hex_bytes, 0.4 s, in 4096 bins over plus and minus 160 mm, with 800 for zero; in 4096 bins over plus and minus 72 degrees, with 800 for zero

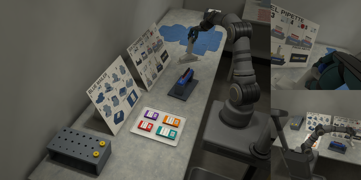R 355 732 1391, -18 98 -7, -37 0 93, 17, tips 13 23 104, 20 52 105, 5 53 105. Base. Camera 991, 1 63 78, 100 -2 0

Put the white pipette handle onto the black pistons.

AAB6847B18527F865EF80800800800800800800800800800800800800
